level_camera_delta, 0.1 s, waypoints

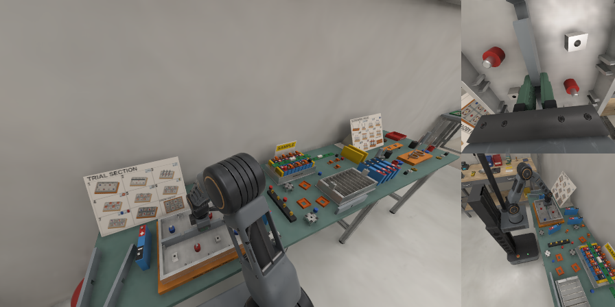R -125 665 394, 1 100 0, 39 0 -92, 12. Base. Head -22 34. Camera 748, 0 56 83, 100 0 0

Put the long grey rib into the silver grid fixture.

R501502500501500501488 B500500500
